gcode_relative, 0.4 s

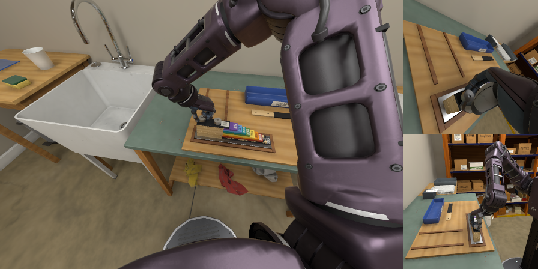R 468 -77 958, 0 0 -100, 24 -97 0, 24, tips 13 20 105, 20 58 106, 6 57 105, -8 34 55, -18 33 50. Base. Camera 125 -14 1304, 61 -11 -79, -18 -98 0

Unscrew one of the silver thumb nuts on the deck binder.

G91 G1 X0.7 Y0.9 Z0.3 A-0.1 B-0.4 C21.6 S4.9
M100 (thumb) 1.2 14.6 -5.2
M100 (index) -0.4 -7.0 -2.8
M100 (middle) -1.0 -5.4 -3.2
M100 (ring) 0.0 0.0 -1.5
M100 (little) 0.7 -0.1 -1.3
